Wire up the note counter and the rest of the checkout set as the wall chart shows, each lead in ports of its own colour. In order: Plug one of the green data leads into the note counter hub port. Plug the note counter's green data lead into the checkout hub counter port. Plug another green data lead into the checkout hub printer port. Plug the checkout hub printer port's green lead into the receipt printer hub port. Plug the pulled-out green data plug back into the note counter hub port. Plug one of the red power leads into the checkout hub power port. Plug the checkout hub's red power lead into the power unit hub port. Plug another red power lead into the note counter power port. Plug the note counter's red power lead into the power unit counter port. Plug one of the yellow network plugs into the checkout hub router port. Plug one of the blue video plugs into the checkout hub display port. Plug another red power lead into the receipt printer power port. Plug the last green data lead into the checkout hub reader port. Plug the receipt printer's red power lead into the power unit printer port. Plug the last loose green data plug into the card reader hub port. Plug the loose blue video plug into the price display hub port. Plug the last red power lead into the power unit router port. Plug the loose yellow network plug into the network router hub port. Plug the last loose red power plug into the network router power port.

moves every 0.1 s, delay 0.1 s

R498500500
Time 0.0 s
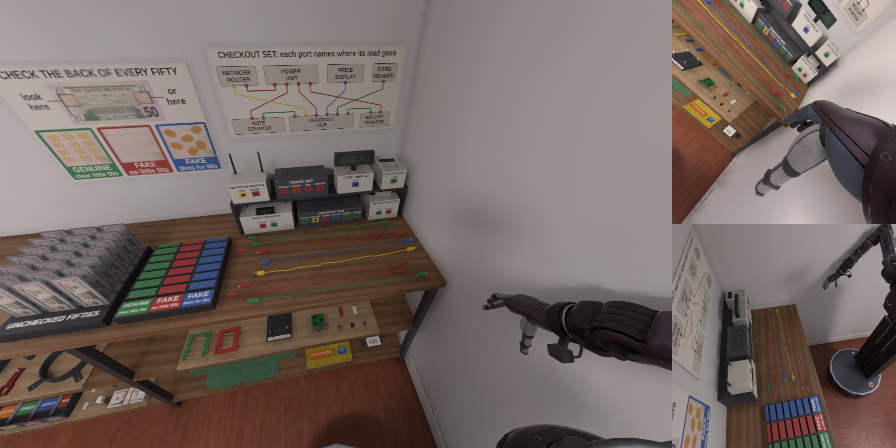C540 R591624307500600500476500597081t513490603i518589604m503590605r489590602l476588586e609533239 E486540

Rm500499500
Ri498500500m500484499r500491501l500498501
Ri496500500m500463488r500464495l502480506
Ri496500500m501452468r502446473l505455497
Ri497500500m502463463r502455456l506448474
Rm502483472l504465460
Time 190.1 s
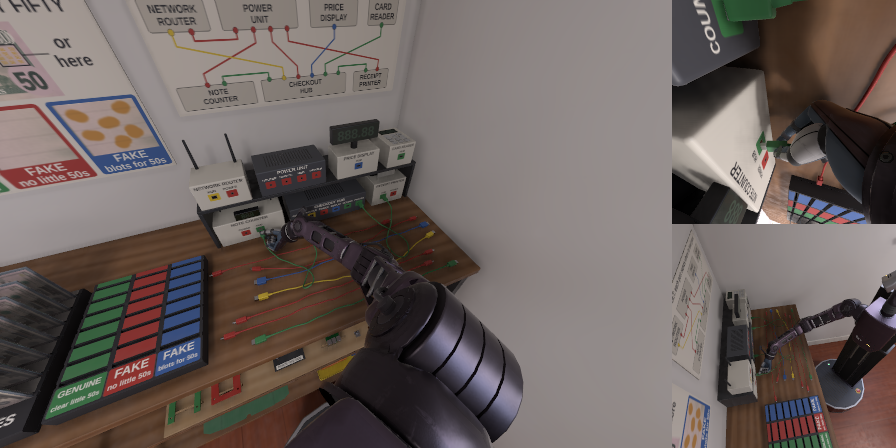C545 R436647381405502531500600494000t509532604i513548606m506538553r491536547l482535543e521608319 E448545

R503500491503500500500t504511497i502487496
R503500490506500500500
R502499492505500500500
hold
hold
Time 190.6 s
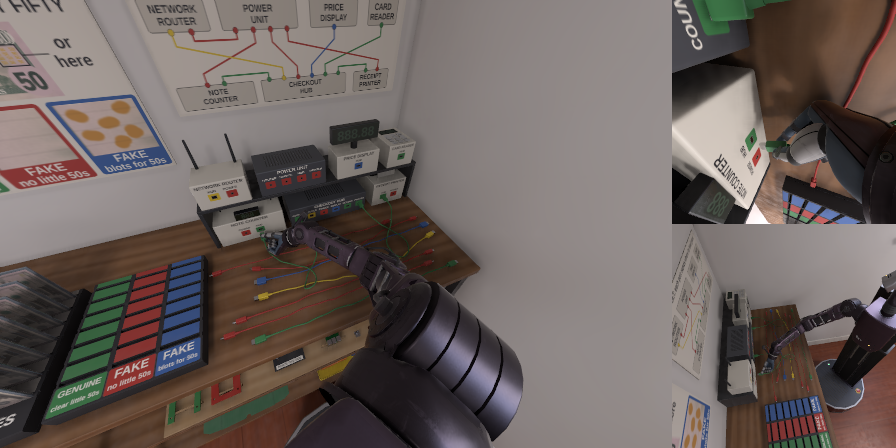C545 R437647378405500531500600500000t510531605i513548606m506538553r491536547l482535542e525610317 E448545

hold
R498503503497500501500
R496505507495500502500
R495504507
R496501505
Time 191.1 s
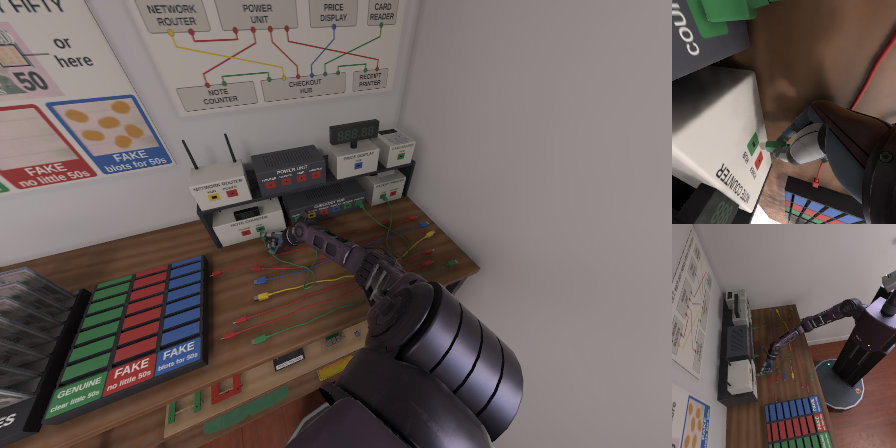C545 R436648381405500531498600496000t510531605i513548606m506538553r491536547l482535542e521609318 E448545

R498500504t503514496i502485495
R498500504500500500500t504516495i503483494
R498500503t504518493i504481492
R498499502t504521492i504479491
R499498501t505523491i504477490
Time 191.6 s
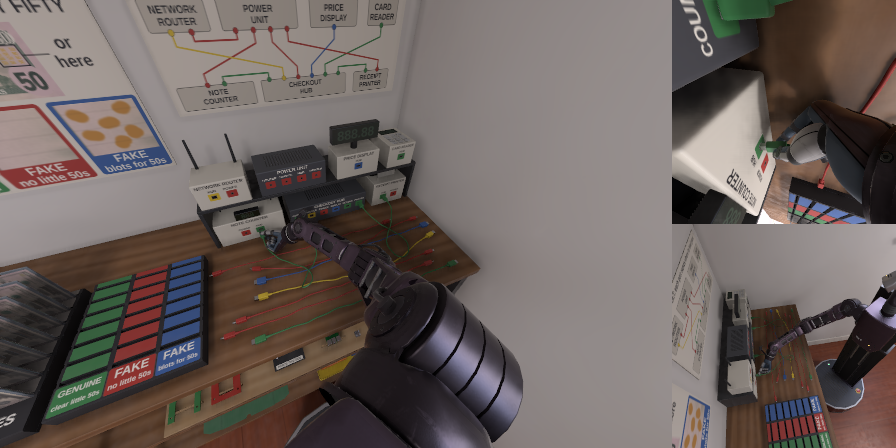C545 R435648383405500531499600495000t509531605i513548606m506538553r491536547l482535542e518609319 E448545

R499497502t506525490i505475489
R499496502t506524490
hold
R498496501t506523490i505474488
hold
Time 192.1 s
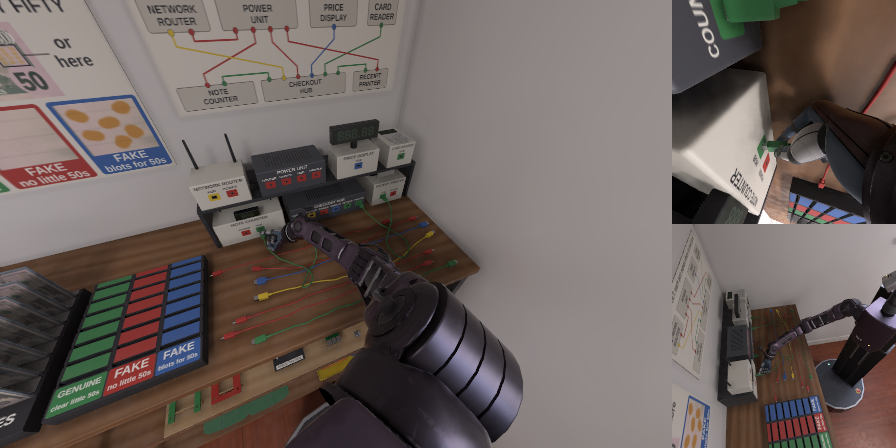C545 R435648383405501531499600495000t509533605i513549607m506538553r491536547l482535542e518608319 E448545

hold
R499497500497500502500
R499496499495500502500
R499496499495500502500
R499496500495500502500
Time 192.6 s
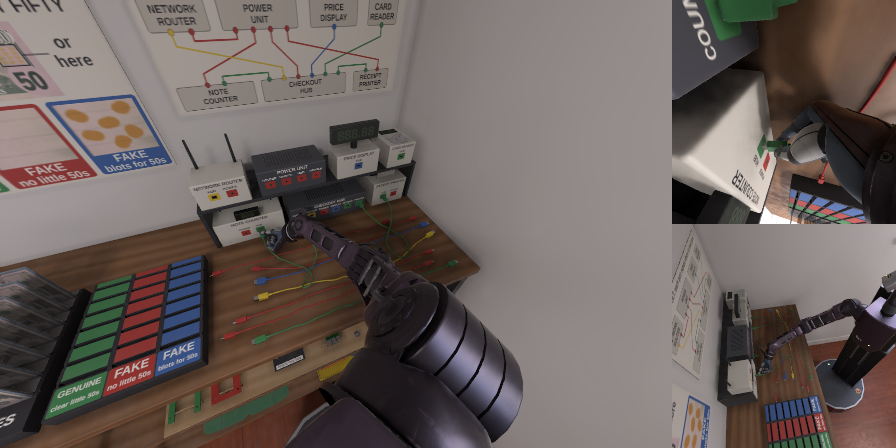C545 R435647383405501531497599489000t509533605i513549607m506538553r491536547l482535542e518608319 E448545

hold
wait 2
R499497501t507532484i507466481
R498496502t508535480i508463477
R498496504i508462476
R497495505t509535480
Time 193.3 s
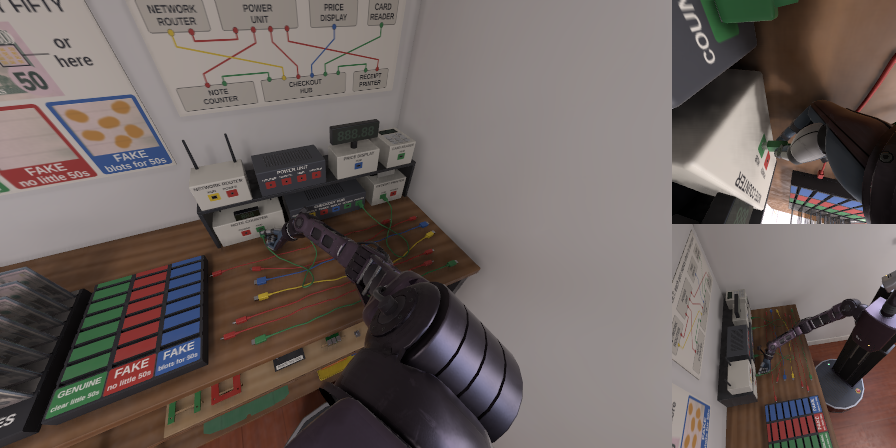C545 R435647383405501530496599486000t508534604i513549607m506538553r491536547l482535542e516607320 E448545

R497495506
R496495506
R496495507
R495495507501501501500
hold
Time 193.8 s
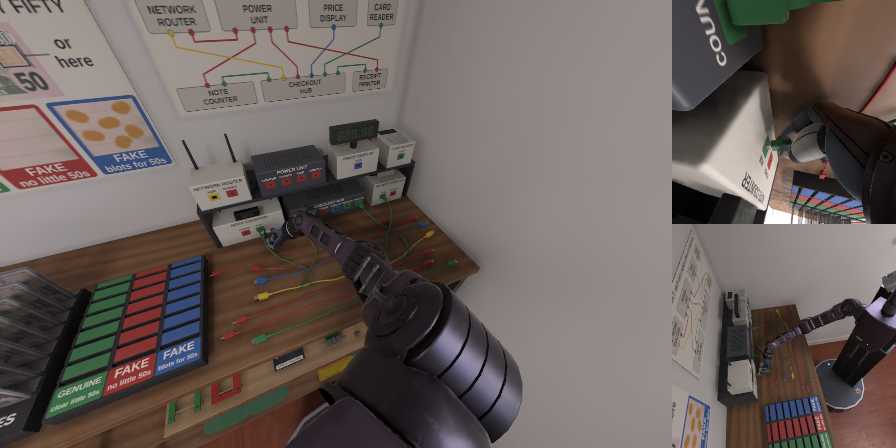C545 R434647385405501530497599486000t504539602i514551607m506538553r491536547l482535542e514606321 E448545

hold
hold
R497495499t513526485i507461477
R499496496t513523488i507463480
R501497494t512521489i506465482
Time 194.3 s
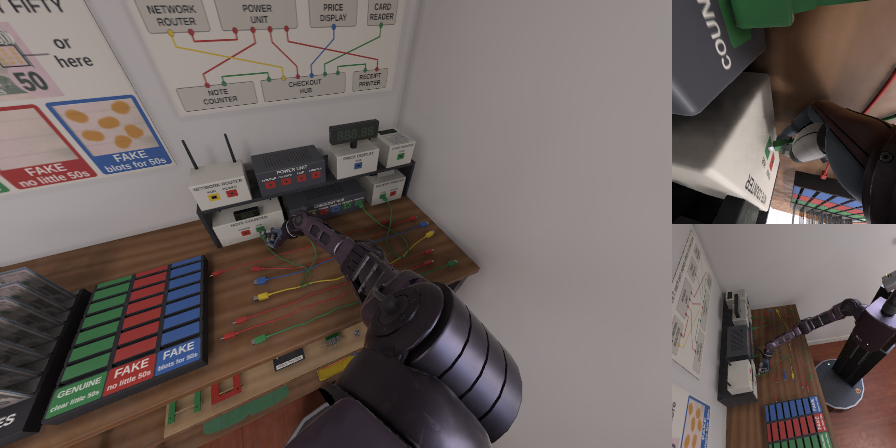C545 R434647385405501531496599486000t503540602i514551607m506538553r491536547l482535542e515607320 E448545

R502498492t511520490i505467484
R504498491t511520491i505469485
R505501490501500500500t514513496i502484492
R503501492504500499500t514503501i499503501r500500499e512502499
R501501493507500498500t507500501i498509506
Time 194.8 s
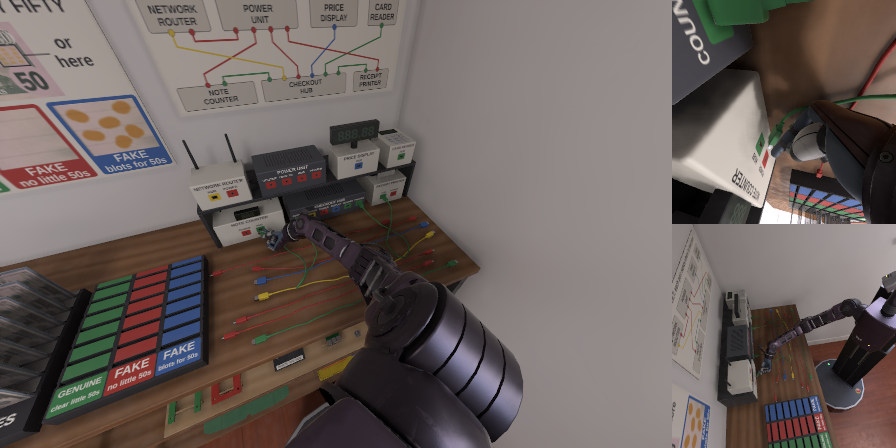C545 R436647381405500531496599487000t507547599i517525596m506539552r491536547l482535542e520609319 E448545

R501500493509500497500t507502500i499505504
R501500493509500497500t507505498i500500501
R500500495506500498500t507507497i501498498
Rt506511496i501494496
R500499499t507511496
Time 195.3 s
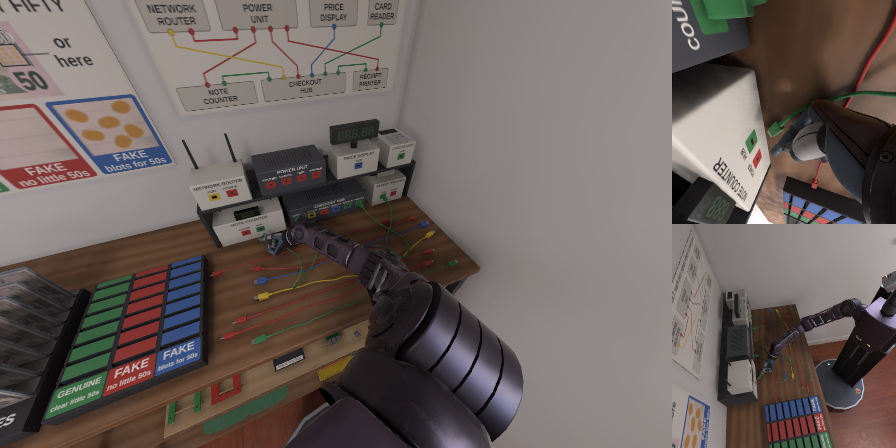C545 R436647379405500531500600500000t507546599i517527598m506538553r491536547l482535542e524609318 E448545

hold
Ri501497499
hold
Rt507507497i500501500r500500501l500500501
Rt505489503i497517506m500498503l501499503
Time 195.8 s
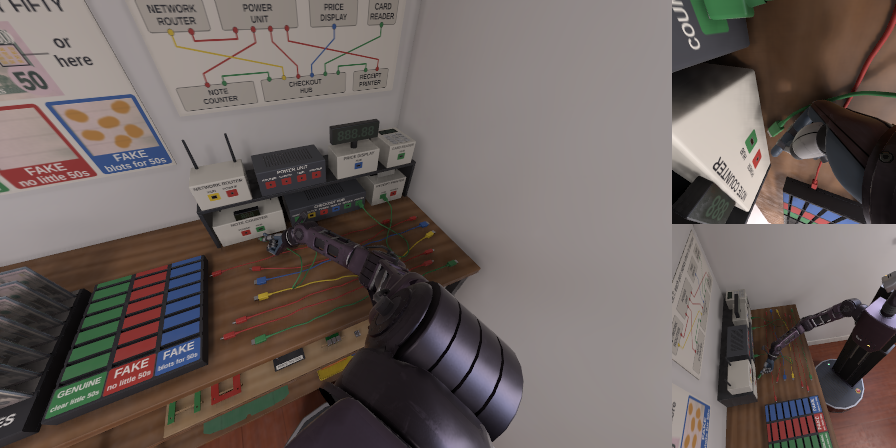C545 R436647379405500531500600500000t507547600i517527599m506539553r491536547l482535542e524609318 E448545

Rt504472505i496533508m500498507r500498505l501498506
Rt505467504i496541506m500498508r500498507l500499504
Rt504467503
Rt503481501i499519500m500499503l500500501
Rt502491500i500511500m500500502r500500502l500500501
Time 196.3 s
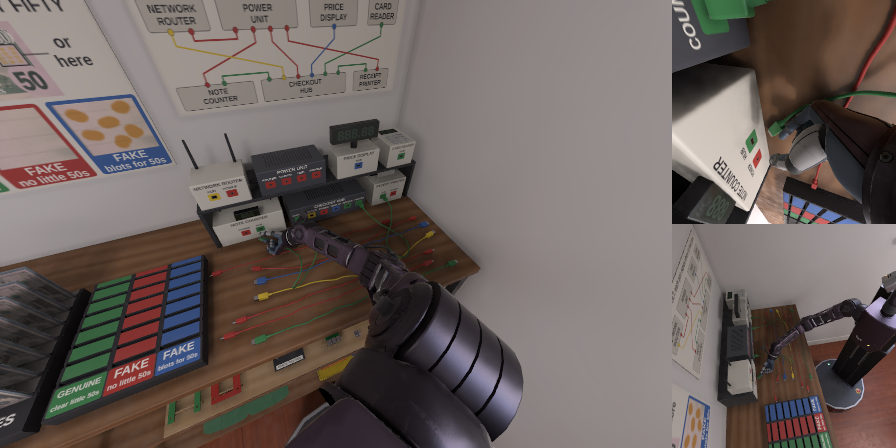C545 R436646379405499531500600500023t511514604i513563605m506537561r492534554l482533547e524609318 E448545

Ri500510499
Ri500510499l500500501
Rt500499500i500510499l500500501
Ri500511499
Rl501500501
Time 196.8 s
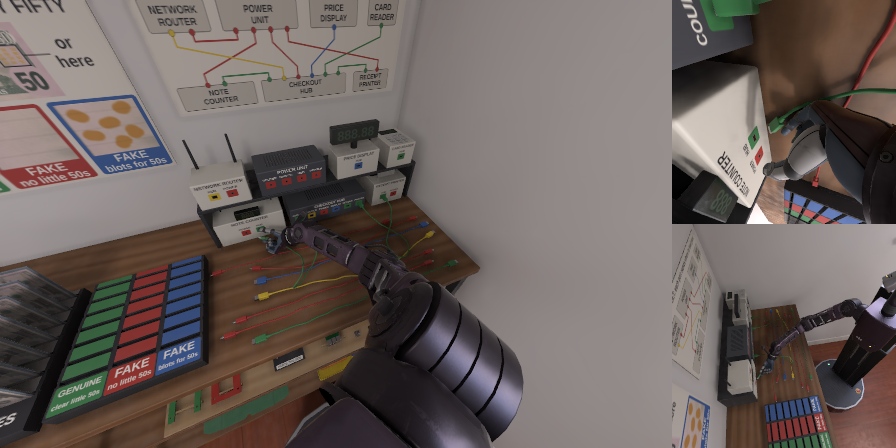C545 R436646379405500532500600500031t513508605i513568606m506537562r492534555l482533549e524609319 E448545

Ri500510498
hold
Ri499510498
Ri499511499
hold
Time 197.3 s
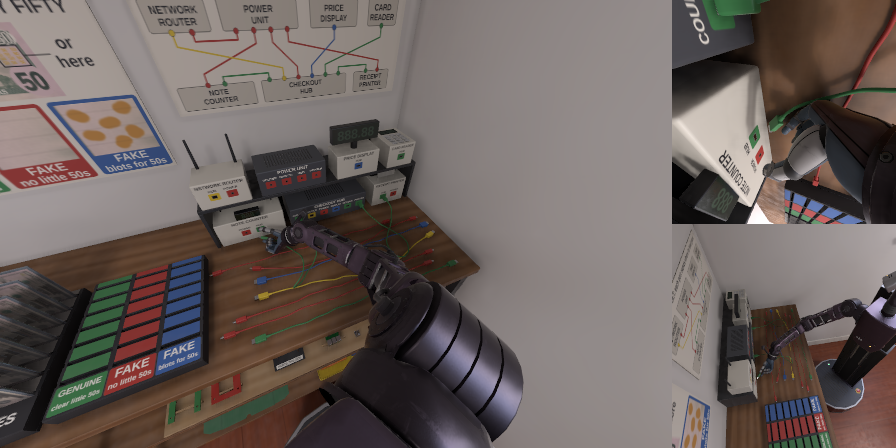C545 R436646380405499532500600501033t513508605i512570605m506537562r492534555l482533550e524609319 E448545

Ri500511499
Ri500510498
R508505497t500512500i500492500
R519505495i500490500
R523504494502499498500t500511500i500489500
R518500494507497495500t500502499i500497499
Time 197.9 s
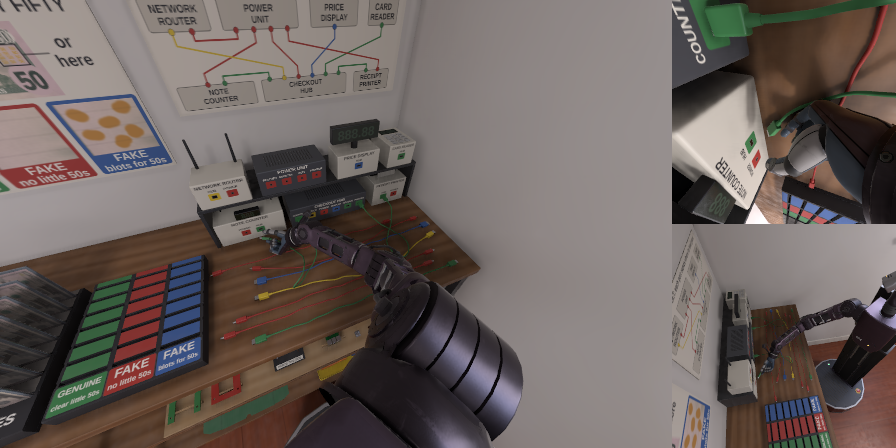C545 R442647378405501531501600501018t513518605i512561606m506537562r492534555l482533550e530609317 E448545

R511498495511496492500t500508498i501490498m500500499r500500499l500500499
R506498497513495490500t501516496i502483496m500500497r500500497l500500498
R504499498514494489500t500502500i500498500m499500500r500500501l500500501
R503499498514494489500t500501500i500500501r500500501l500500501
R503499498514494489500t499493502i499508502
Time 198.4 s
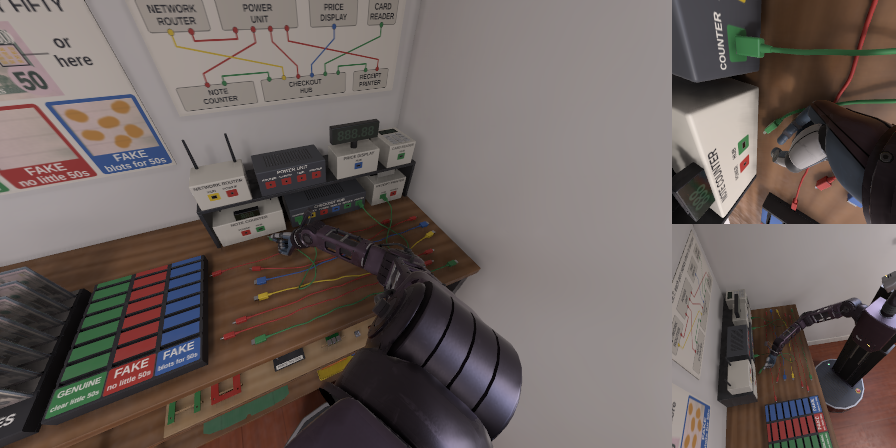C545 R446647377403511524517595524006t513526603i513552604m505537562r492534555l482533550e534607318 E448545

R503499498514495489500m500500501
R503498498514495489500
R503499498515494488500
R503499498515494489500e503496502
R503499498514494489500
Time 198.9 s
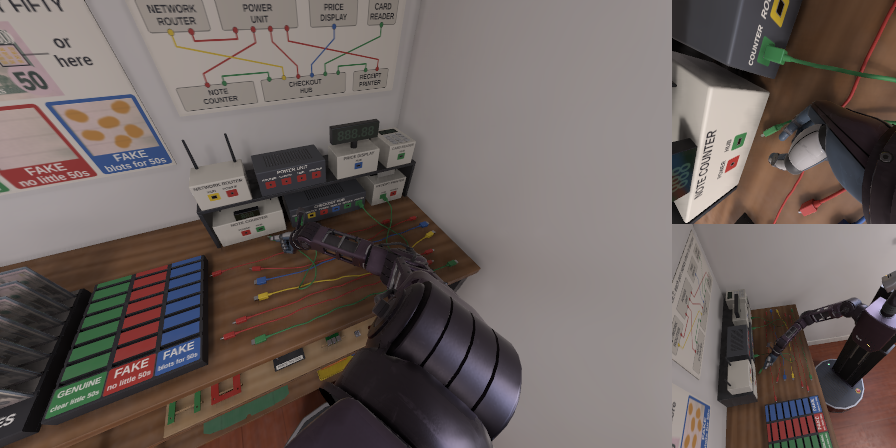C545 R447647376405526518532580550011t512522604i513556605m505537562r492534555l482533550e536607318 E448545

R503498498514495489500
R502498497514495489500
R501498498514494489500
R500497499514494489500
R499497501513495488500
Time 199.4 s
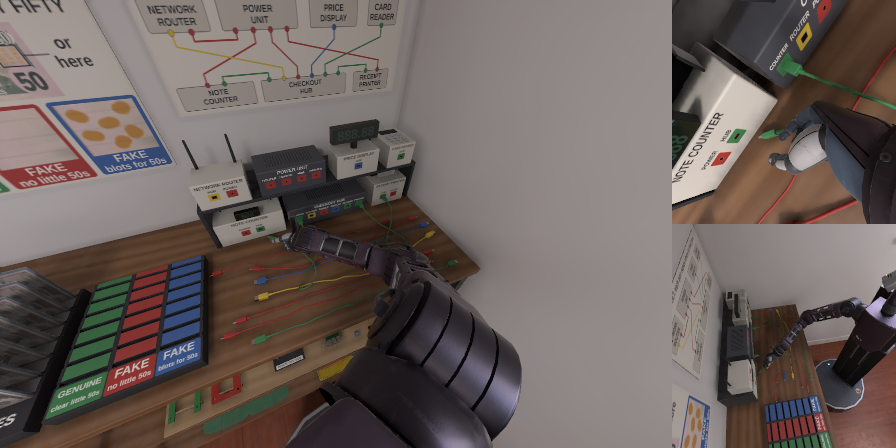C545 R449646375410540517539557572011t512522604i513556605m505537562r492534555l482533550e536606318 E448545

R497497500513494488500
R496497500513494488500
R496497501514494488500
R496497501514494488500e495498504
R496497501513495489500
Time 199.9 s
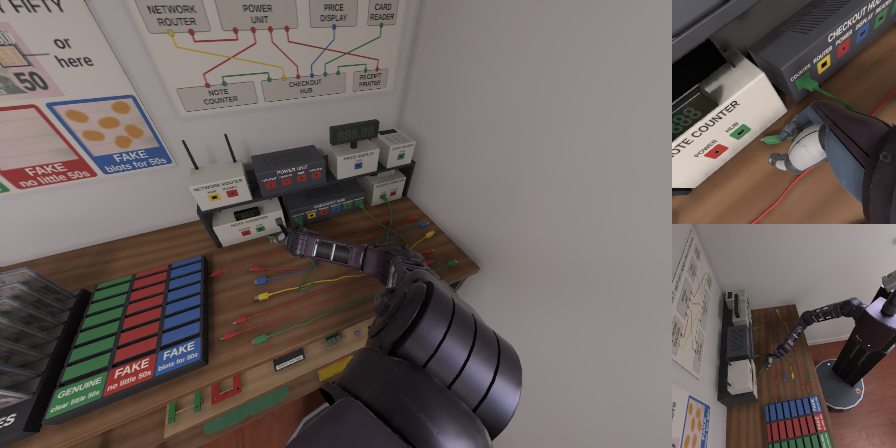C545 R447646376419555520540529587011t512522604i513556605m505537562r492534555l482533550e534606319 E448545

R496497501513495489500
R496498500513494488500
R496497500513494488500
R497498500513494488500
R496498500514494488500
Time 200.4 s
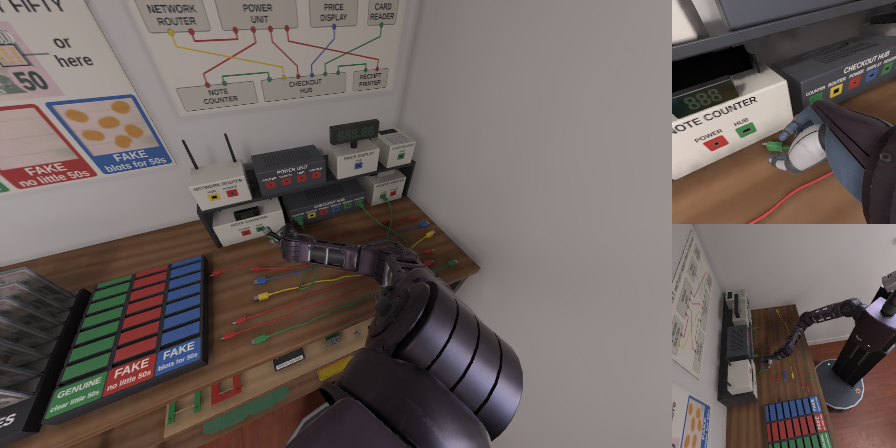C545 R446645377430566526534499594011t512522604i513556605m505537562r492534555l482533550e531606320 E448545

R496498500514494488500
R496498500513494488500e495498503
R496498500513495489500e496497503
R495500501511496491500
R492503503506497495500
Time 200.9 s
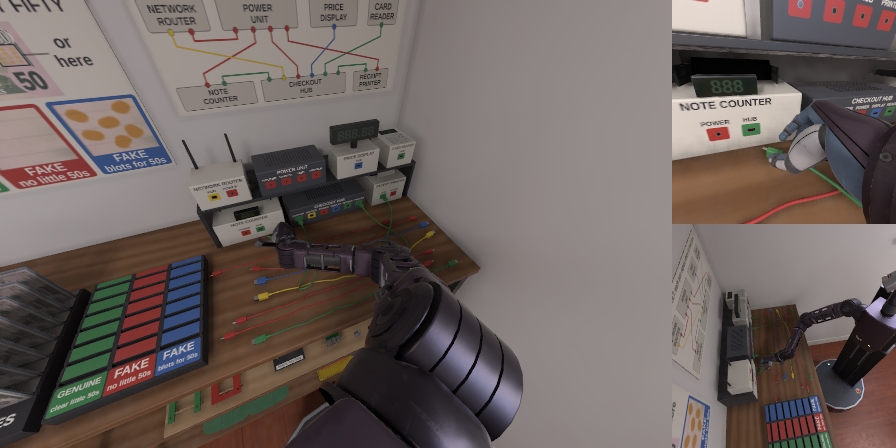C545 R444644378441572536522471593011t512522604i513556605m505537562r492534555l482533550e528606320 E448545

R492504503502498498500
hold
R499500500
hold
hold
R507490494t501494500i500507500
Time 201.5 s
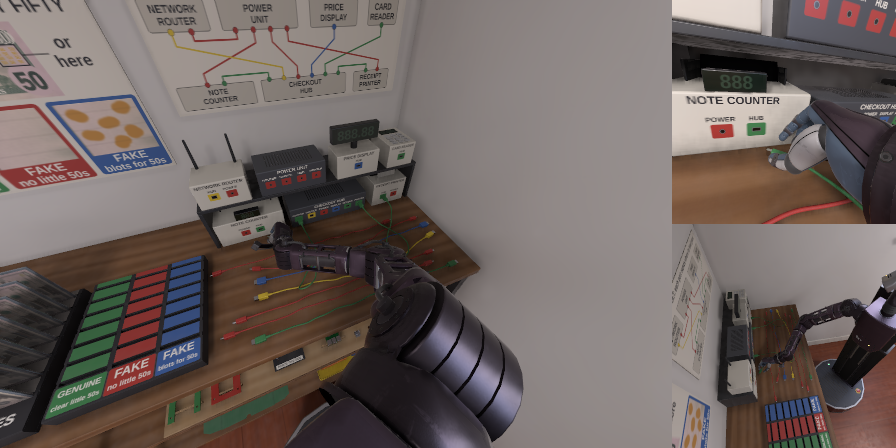C545 R442646380441573536520469593011t512522604i513556605m505537562r492534555l482533550e526606320 E448545

R514482490500501500500
R516480490497506503500t500495500
R513484490493511506500
R510486491492514508500
R509487492491515508500
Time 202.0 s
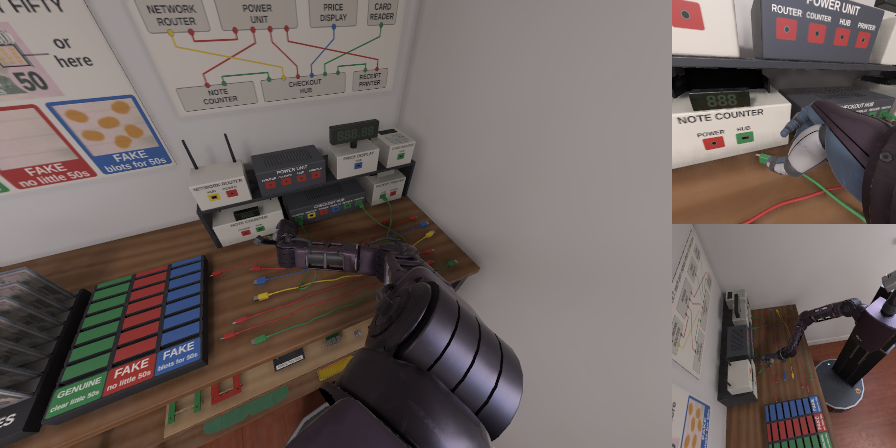C545 R449637375441571538534478592021t513517604i513563605m505537562r492534555l482533550e532605320 E448545

R509487492491516508500
R509488492491515508500e498501499
R507490493493512507500
R500489493495508506500e490521481
R501492494496507504500e478546454
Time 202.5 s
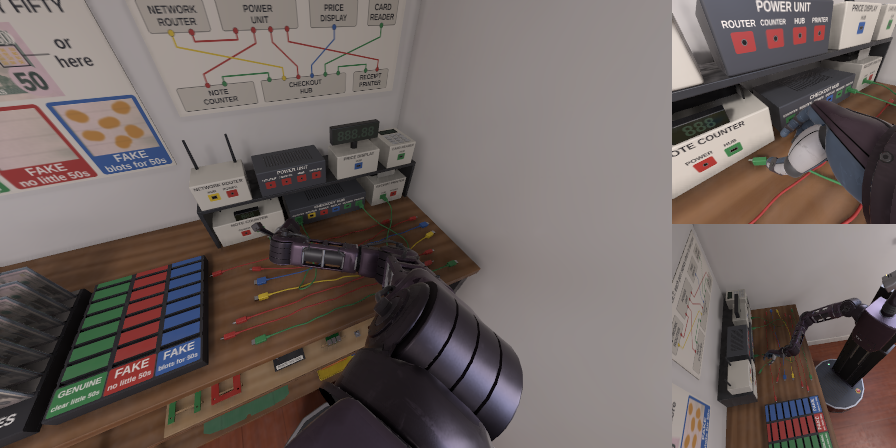C545 R452631371441569542555497583021t512516604i513563605m505537562r492534555l482533550e530609317 E448545

R507495495496507503500e471548444
R512494494498502501500e485530458
R513490492502494500500e504513477
R513487492505488498500e519505488
R513485491506484497500e529498497
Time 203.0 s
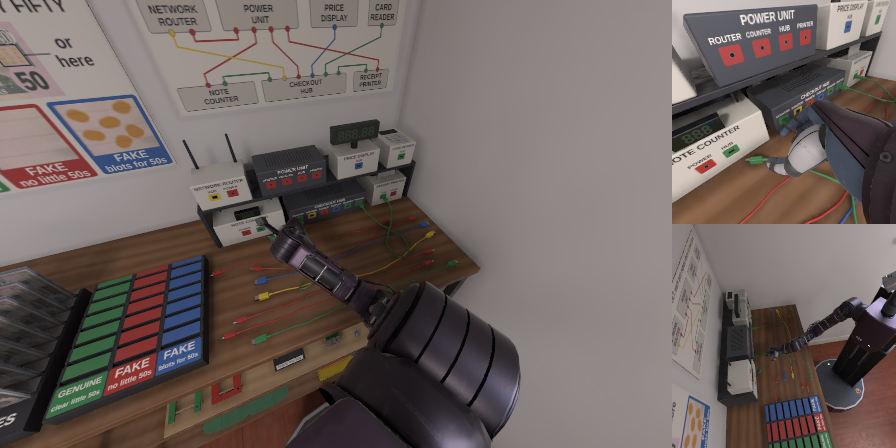C545 R458627368438568539552499585021t512516604i513563605m505537562r492534555l482533550e527623299 E448545

R513484491507482497500e537491504
R513484490507481497500e542485507
R514484490507481496500e543481508
R515484491507482496500e543476508
R517483491506482497500e545471508
